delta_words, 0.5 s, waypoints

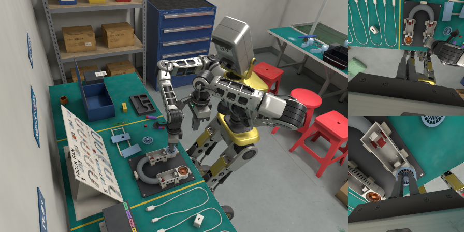R 60 930 839, 0 100 0, -2 0 100, 14. L 133 651 705, 0 100 0, -28 0 96, 4. Base. Camera 983, 5 65 76, 100 -8 0

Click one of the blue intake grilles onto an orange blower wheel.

R down 14 close 6 L open 3 B500500500
